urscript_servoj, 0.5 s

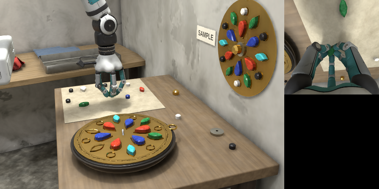R joints -13 33 123 0 24 -11, 475 99 61, 0 0 -100, 91 41 0, 19, tips 0 -17 147, 19 -5 146, 8 12 146, -12 17 146, -18 -6 146. Torso joints 748. Base. Camera 258 -916 470, 30 88 -38, 94 -33 -3
servoj([-0.2317, 0.5749, 2.1502, 0.0022, 0.4110, -0.1963])
rq_move(224)
set_thumb([0.000, -0.017, 0.147])
set_index([0.019, -0.005, 0.146])
set_middle([0.008, 0.012, 0.146])
set_ring([-0.012, 0.017, 0.146])
set_little([-0.018, -0.006, 0.146])
set_torso([0.748])
set_base([0.000, 0.000, 0.0000])

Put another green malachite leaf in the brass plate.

servoj([0.0905, 0.4090, 2.3469, -0.0075, 0.3822, -0.4783])
rq_move(248)
set_thumb([0.000, -0.011, 0.144])
set_index([0.013, -0.004, 0.143])
set_middle([0.005, 0.006, 0.143])
set_ring([-0.009, 0.011, 0.144])
set_little([-0.011, -0.003, 0.143])
set_base([0.000, 0.000, 0.0001])
